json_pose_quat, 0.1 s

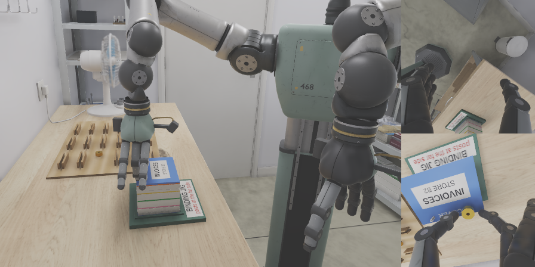R 443 -432 128, 0 1 -100, 95 30 0, 37, tips 0 -27 144, 23 103 129, 0 28 146, -23 103 129. L 592 -1 177, 1 -1 -100, 86 -51 2, 126, tips 0 73 145, 23 -71 147, 0 -71 147, -23 -71 147. Base. Camera 1077 -91 485, -90 -27 -34, -29 96 3
{"right": {"position": [0.443, -0.432, 0.128], "rotation": [0.001, -0.590, -0.808, -0.002], "gripper": 0.037, "thumb": [0.000, -0.027, 0.144], "index": [0.023, 0.103, 0.129], "middle": [0.000, 0.028, 0.146], "ring": [-0.023, 0.103, 0.129]}, "left": {"position": [0.592, -0.001, 0.177], "rotation": [0.007, 0.870, 0.494, 0.004], "gripper": 0.126, "thumb": [0.000, 0.073, 0.145], "index": [0.023, -0.071, 0.147], "middle": [0.000, -0.071, 0.147], "ring": [-0.023, -0.071, 0.147]}, "base": [0.000, 0.000, 0.000]}

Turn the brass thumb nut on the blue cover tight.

{"right": {"rotation": [-0.001, -0.381, -0.925, 0.001], "thumb": [0.000, -0.028, 0.145], "index": [0.023, 0.104, 0.128], "middle": [0.000, 0.027, 0.146], "ring": [-0.023, 0.104, 0.128]}, "left": {"middle": [0.000, -0.070, 0.147]}}
